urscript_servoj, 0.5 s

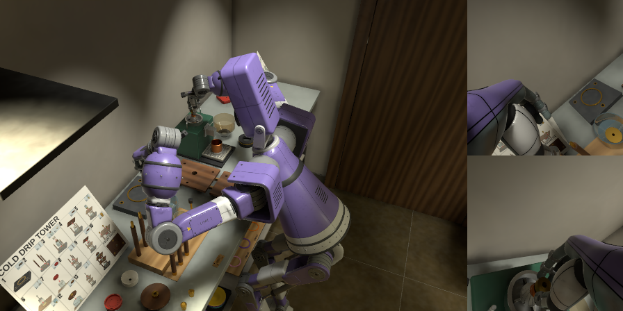R joints 129 59 -91 101 59 -94 86, 573 -342 232, 0 0 -100, 68 -74 0, 16, tips 15 32 124, 24 63 125, 5 62 125, -10 41 57. L joints 108 59 -24 125 85 -115 44, 418 251 384, 0 0 -100, -99 15 0, 43, tips 15 -18 124, 24 -75 126, 6 -76 125, -10 -40 66. Torso joints 367. Base. Camera -245 1096 1313, 30 -71 -64, -92 -40 1
servoj([2.2569, 1.0367, -1.5800, 1.7626, 1.0231, -1.6411, 1.5023]) # right
rq_move(212) # right
set_thumb([0.015, 0.032, 0.124]) # right
set_index([0.024, 0.063, 0.125]) # right
set_middle([0.005, 0.062, 0.125]) # right
set_ring([-0.010, 0.041, 0.057]) # right
servoj([1.8854, 1.0315, -0.4174, 2.1781, 1.4781, -2.0133, 0.7718]) # left
rq_move(142) # left
set_thumb([0.015, -0.018, 0.124]) # left
set_index([0.024, -0.075, 0.126]) # left
set_middle([0.006, -0.076, 0.125]) # left
set_ring([-0.010, -0.040, 0.066]) # left
set_torso([0.367])
set_base([0.000, 0.000, 0.0000])

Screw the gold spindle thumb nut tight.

servoj([2.3325, 0.8199, -1.7251, 1.5101, 1.1509, -1.9218, 2.0333]) # right
rq_move(244) # right
set_thumb([0.015, 0.031, 0.124]) # right
set_index([0.024, 0.064, 0.125]) # right
set_middle([0.006, 0.063, 0.125]) # right
set_ring([-0.009, 0.042, 0.056]) # right
servoj([1.8868, 1.0367, -0.4242, 2.1808, 1.4812, -2.0060, 0.7746]) # left
rq_move(143) # left
set_thumb([0.015, -0.019, 0.124]) # left
set_torso([0.368])
set_base([0.000, 0.000, 0.0001])
